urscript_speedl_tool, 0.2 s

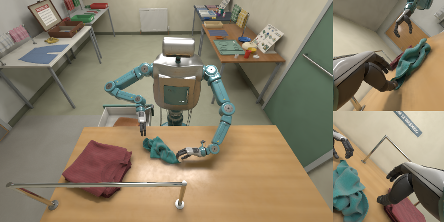R -157 836 613, 5 87 -49, 9 -49 -86, 60, tips 15 9 125, 21 84 125, 4 85 125. L 87 942 482, -69 71 -13, 70 71 13, 37, tips 15 -21 124, 21 -73 125, 4 -72 125. Base. Camera 1793, 0 72 70, 100 1 0

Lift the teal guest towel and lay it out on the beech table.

speedl(in_tool([0.000, 0.000, 0.000, 0.00, 0.00, 0.00]), a=5) # right
rq_move(95) # right
set_thumb([0.000, 0.000, 0.000]) # right
set_index([0.000, 0.000, 0.000]) # right
set_middle([0.000, 0.000, 0.000]) # right
speedl(in_tool([-0.001, -0.001, 0.005, 0.02, 0.02, 0.01]), a=5) # left
rq_move(157) # left
set_thumb([0.000, 0.000, 0.000]) # left
set_index([0.000, 0.000, 0.000]) # left
set_middle([0.000, 0.000, 0.000]) # left
set_base([0.000, 0.000, 0.00])
